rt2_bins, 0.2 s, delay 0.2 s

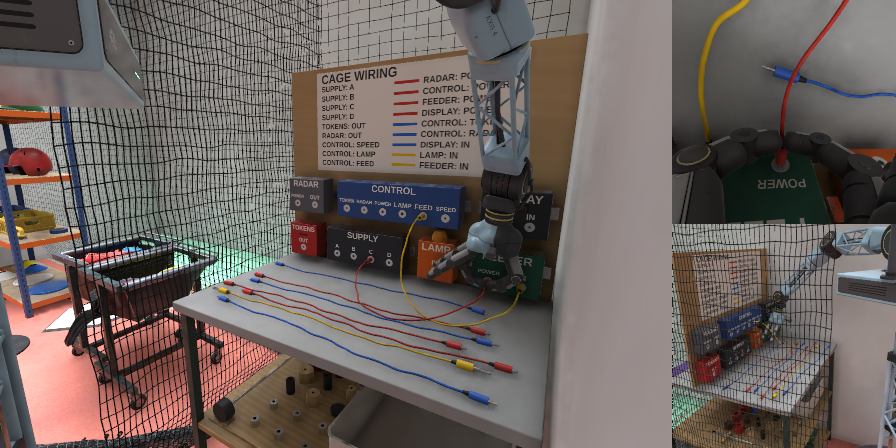R 880 137 47, 7 18 -98, -61 78 10, 0, tips 0 -14 158, 30 125 157, 0 9 160, -30 124 157. Base. Camera 228 -478 390, 38 90 -22, 92 -39 0

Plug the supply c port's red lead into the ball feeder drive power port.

0 129 129 128 128 128 128 255 128 128 128 128 128 128 128 128 128 128 128 128 128 128 128
